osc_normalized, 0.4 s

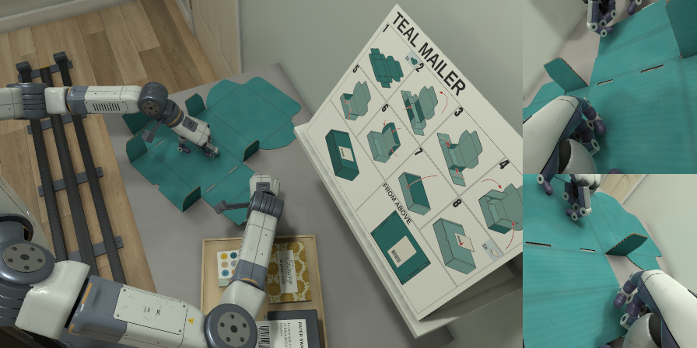R 590 -185 13, 9 8 -99, 65 75 12, 29, tips 14 16 107, 16 76 108, 6 44 75, -10 40 67, -21 39 60. L 571 55 -1, 1 0 -100, -56 83 -1, 28, tips 16 -17 106, 16 -76 107, 6 -44 74, -10 -40 66, -21 -39 60. Base. Camera 170 -659 1096, 37 41 -83, 74 -67 0

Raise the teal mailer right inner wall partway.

[-0.006, 0.090, 0.147, 0.000, 0.000, 0.000, 0.47, 0.009, 0.003, -0.003, 0.000, 0.000, 0.000, 0.000, 0.000, 0.000, 0.000, 0.000, 0.000, 0.000, 0.000, 0.000, 0.000, 0.000, 0.000, 0.000, 0.000, 0.000, 0.41, 0.000, 0.000, 0.000, 0.003, -0.002, 0.007, 0.000, 0.000, 0.000, 0.000, 0.000, 0.000, 0.000, 0.000, 0.000, 0.000, 0.000, 0.000]
